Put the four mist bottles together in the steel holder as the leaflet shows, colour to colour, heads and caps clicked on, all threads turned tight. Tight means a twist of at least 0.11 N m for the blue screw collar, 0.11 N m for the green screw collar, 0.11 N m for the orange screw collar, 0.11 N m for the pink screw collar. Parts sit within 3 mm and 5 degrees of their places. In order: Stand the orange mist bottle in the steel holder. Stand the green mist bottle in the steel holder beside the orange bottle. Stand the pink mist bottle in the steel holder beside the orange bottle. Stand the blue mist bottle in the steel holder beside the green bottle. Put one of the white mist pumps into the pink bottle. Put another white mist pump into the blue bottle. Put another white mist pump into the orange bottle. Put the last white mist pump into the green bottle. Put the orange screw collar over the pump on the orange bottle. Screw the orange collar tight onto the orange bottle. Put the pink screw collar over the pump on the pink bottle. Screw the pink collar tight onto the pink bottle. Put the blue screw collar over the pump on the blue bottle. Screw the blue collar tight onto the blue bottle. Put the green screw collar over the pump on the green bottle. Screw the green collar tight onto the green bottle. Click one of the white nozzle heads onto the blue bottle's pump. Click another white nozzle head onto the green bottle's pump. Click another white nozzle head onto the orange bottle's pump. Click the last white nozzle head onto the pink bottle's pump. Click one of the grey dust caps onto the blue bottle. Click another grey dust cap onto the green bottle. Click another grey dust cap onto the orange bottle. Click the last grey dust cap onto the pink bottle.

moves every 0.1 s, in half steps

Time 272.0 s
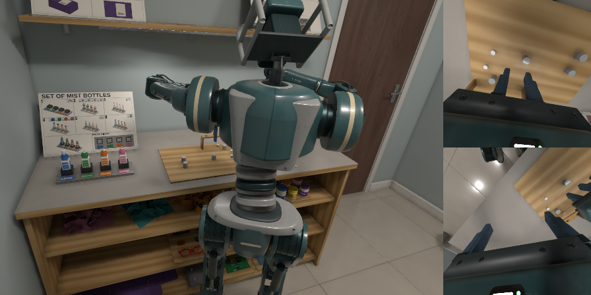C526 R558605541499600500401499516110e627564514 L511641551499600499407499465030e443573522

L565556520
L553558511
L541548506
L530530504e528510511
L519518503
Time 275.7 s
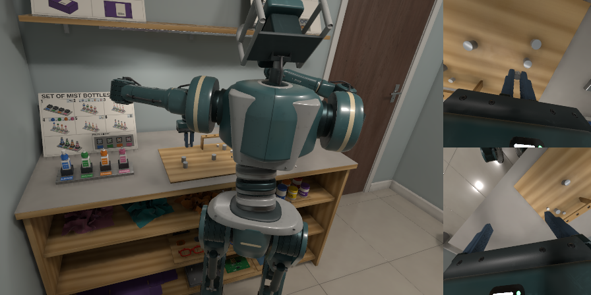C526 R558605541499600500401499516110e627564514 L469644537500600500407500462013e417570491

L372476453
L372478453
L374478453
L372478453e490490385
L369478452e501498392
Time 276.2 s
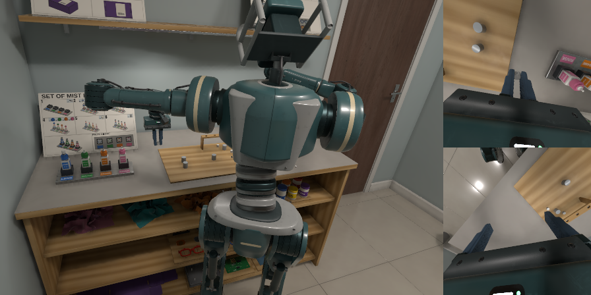C526 R558605541499600500401499517110e627564514 L435638523501600500407501462013e410566457

L369478452
L369478452
L372476453501502502500
L372476453e512496451
L372478453e509504464
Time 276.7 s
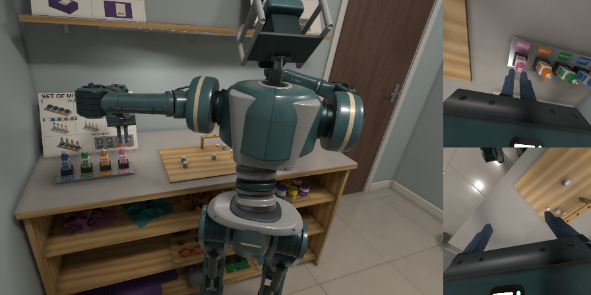C526 R558605541499600500401499516110e627564514 L401632510501600500407501463013e413564438

L372478453e506504478
L377478456e501500496
L388484459e498498507
L404496467e495502514
L423510473
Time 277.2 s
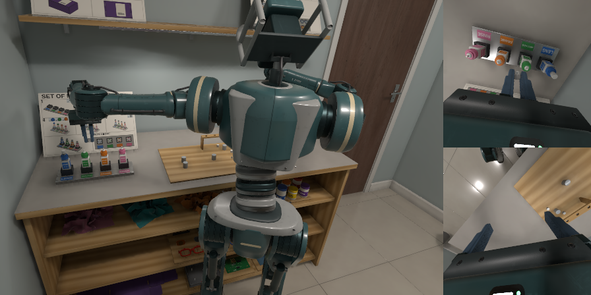C526 R558605541499600500401499516110e627564514 L372629499501600500407501463013e413565436

L453524486
L480534495
L496528501
L501516502
hold
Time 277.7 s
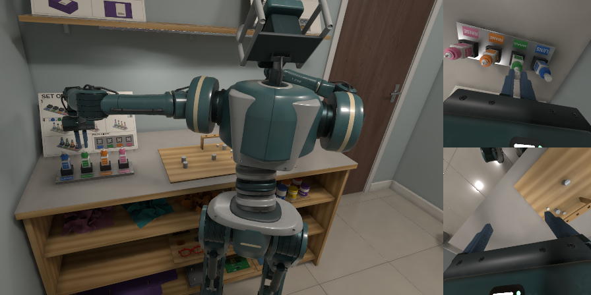C526 R558605541499600500401499517110e627564514 L368635497500600500407500463013e413566438

hold
L500500500
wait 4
L502502499
L502508499
L501510498498500501500
L501510498
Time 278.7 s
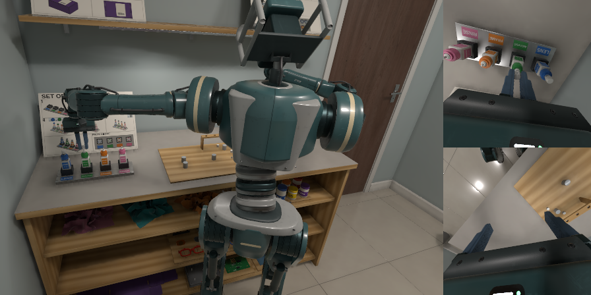C526 R558605541499600500401499516110e627564514 L368636497500600499407499463013e413566438

L500506500
L499504502
L499504502
L499506502
L501506502
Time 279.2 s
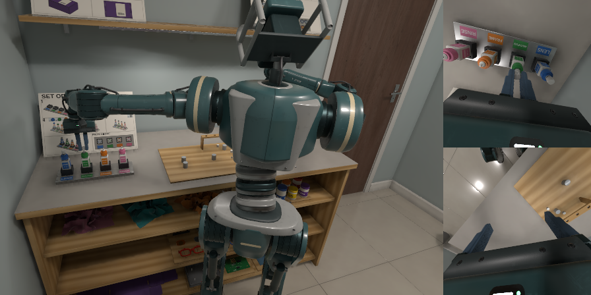C526 R558605541499600500401499516110e627564514 L368637497500600499407499463013e412566439

L500506500
L499508498
L499512498
L499514498
L499518498
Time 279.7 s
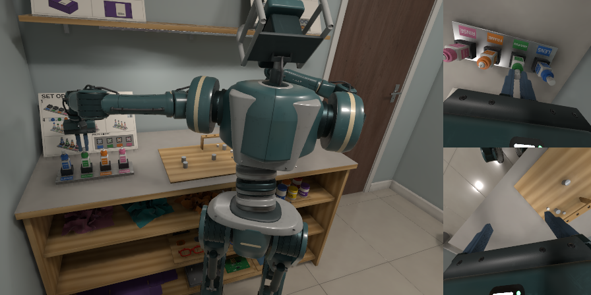C526 R558605541499600500401499516110e627564514 L368638497499600499407499463013e412566439

L499518498
hold
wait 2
L499506498
L499504498499500498514
hold
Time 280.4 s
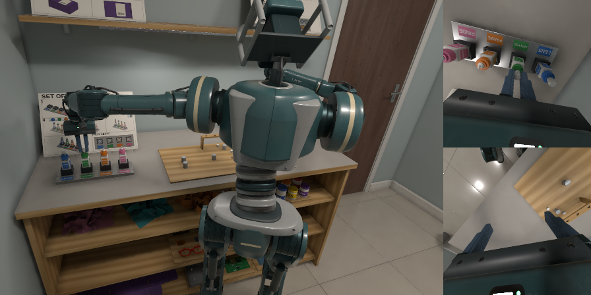C526 R558605541499600500401499517110e627564514 L368639497500600499407500463017e412567440

hold
hold
L502494501500500500504
L502472499
L504446501
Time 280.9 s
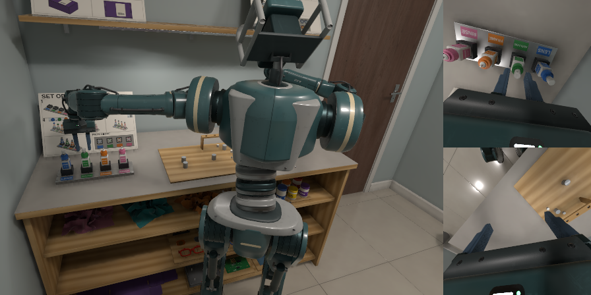C526 R558605541499600500401499517110e627564514 L368636497500600499407500463030e413566439

L530438513
L563446527e504492484
L594474543e503498489
L613504551e500502500
L622522555e497500511
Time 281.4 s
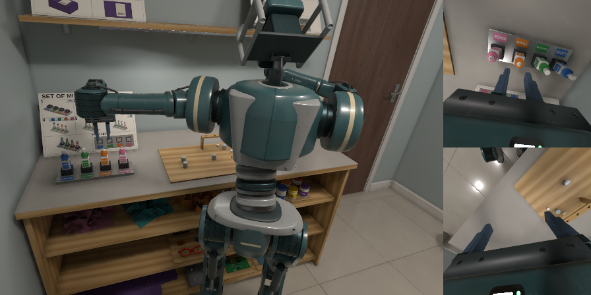C526 R558605541499600500401499516110e627564514 L389629507500600499407500463030e413564436

L622524555e494500522
L621524553e491504536
L624524554e489506553
L622524555500502500500e489502561
L622524555e488506573
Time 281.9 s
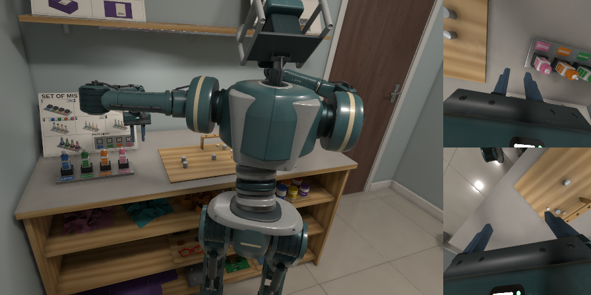C526 R558605541499600500401499516110e627564514 L421635522499600499407499463030e411565447

L621524553
L620522553
L619524551
L621522553
L622522555
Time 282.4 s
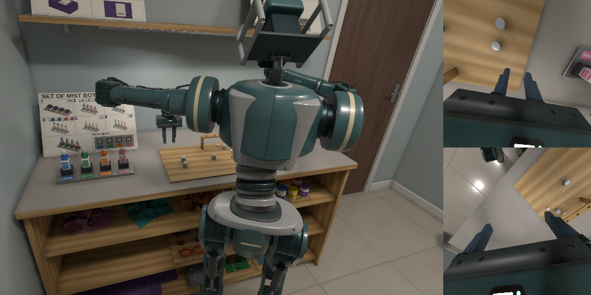C526 R558605541499600500401499516110e627564514 L453641536499600499407499464030e411567473

L622524555501500498500
L618524554
L620522553e559516615
L620522553e571512612
L620522555
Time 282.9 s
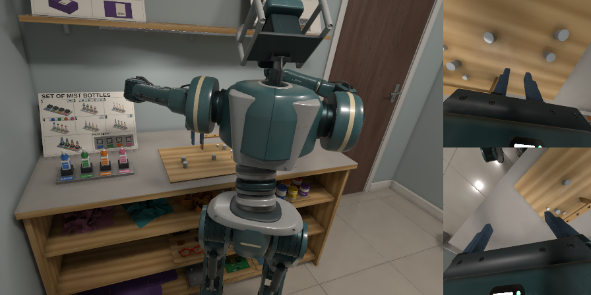C526 R558605541499600500401499516110e627564514 L484647551500600500407499463030e425572504

L622522555
L620522553
L612520549
L601520544
L590518536
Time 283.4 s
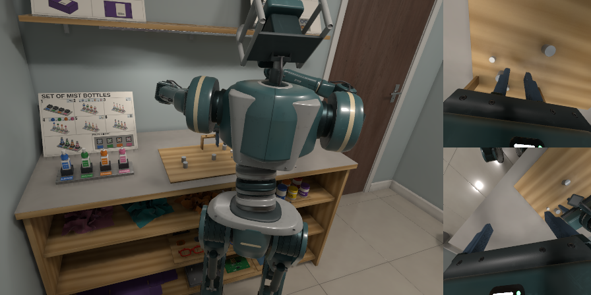C526 R558605541499600500401499516110e627564514 L514652564500600500407500463030e449578525

L576516528e573512533
L557514518e553506521
L540510512
L524506506
L513502503
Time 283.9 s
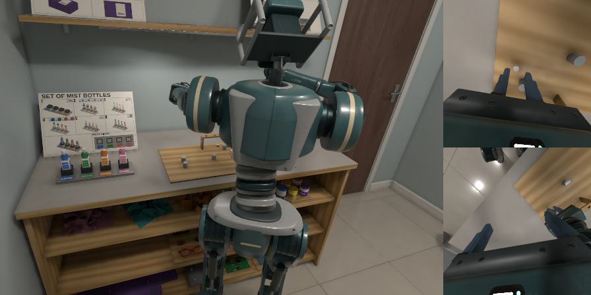C526 R558605541499600500401499516110e627564514 L526655568500600500407500464030e463580531

hold
hold
L500500500
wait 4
L500520500
L502540499500502500494
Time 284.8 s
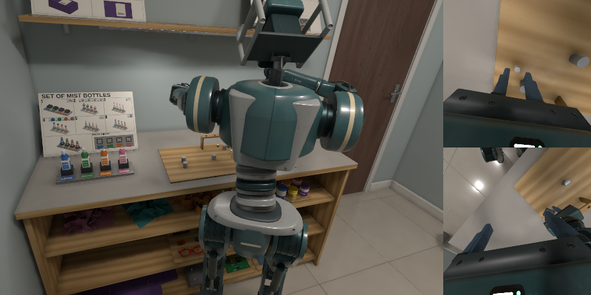C526 R558605541499600500401499516110e627564514 L526658568500600500407500464030e463581531

L501544498
L501534498
L500518500
hold
hold
